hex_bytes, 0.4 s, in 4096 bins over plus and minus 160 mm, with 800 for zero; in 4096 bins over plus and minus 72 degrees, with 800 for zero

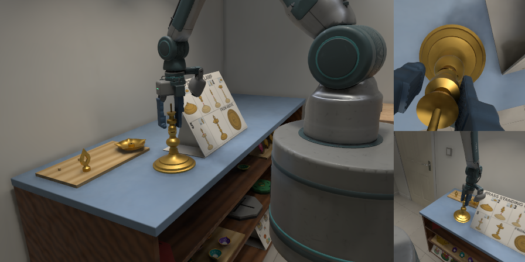R -77 290 1024, -1 100 0, 90 1 45, 41. Base. Camera 439, -1 30 95, 100 3 0

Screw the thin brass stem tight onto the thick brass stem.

7F48018027FF800846B0C800800800
